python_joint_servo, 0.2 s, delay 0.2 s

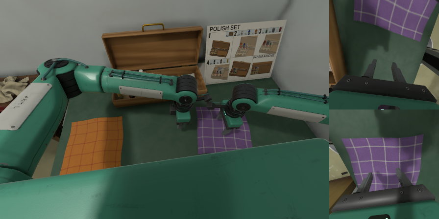R joints 45 71 -71 136 63 -83 -22, 362 -307 836, 1 0 -100, 100 -8 1, 69. L joints 77 3 -97 105 76 -86 8, 394 -115 865, -1 1 -100, -100 10 1, 45. Torso joints 637. Base. Head -8 58. Camera 123 -12 1414, 52 -7 -85, -14 -99 0
right.servo_j([0.786, 1.247, -1.237, 2.365, 1.096, -1.450, -0.386])
right.gripper.move(0.069)
left.servo_j([1.346, 0.044, -1.697, 1.829, 1.324, -1.508, 0.139])
left.gripper.move(0.045)
torso.move(0.637)
base.move(0.000, 0.000, 0.000)
head.move(-0.139, 1.011)

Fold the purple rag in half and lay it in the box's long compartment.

right.servo_j([0.748, 1.431, -1.226, 2.352, 1.145, -1.315, -0.467])
right.gripper.move(0.049)
left.servo_j([1.340, -0.089, -1.716, 1.703, 1.327, -1.486, 0.101])
head.move(-0.141, 1.011)
